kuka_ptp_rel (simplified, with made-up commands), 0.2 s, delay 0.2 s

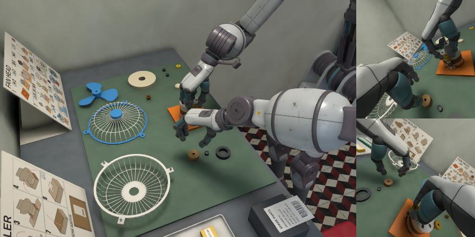R joints 27 26 -35 124 10 -90 39, 557 -77 107, -1 2 -100, 100 7 0, 7, tips 21 38 153, 24 75 154, 8 54 92. L joints 90 50 -109 110 35 -23 46, 632 72 103, 14 -15 -98, -65 73 -21, 44, tips 21 -26 153, 34 -90 154, 9 -90 154. Torso joints 549. Base. Camera 943 701 844, -28 -68 -68, -92 40 -2

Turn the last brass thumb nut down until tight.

R: PTP_REL {A1 -0.01, A2 -1.23, A3 -0.16, A4 -0.46, A5 -2.67, A6 -2.26, A7 2.69}
R: GRIP(0.0)
R: SET_thumb({thumb_x 1.4, thumb_y 1.6, thumb_z -1.5})
R: SET_index({index_x 1.2, index_y -1.6, index_z -1.2})
R: SET_middle({middle_x 0.1, middle_y 0.3, middle_z -3.5})
L: PTP_REL {A1 -0.05, A2 -0.05, A3 0.07, A4 0.08, A5 -0.10, A6 -0.17, A7 0.08}
L: GRIP(43.7)
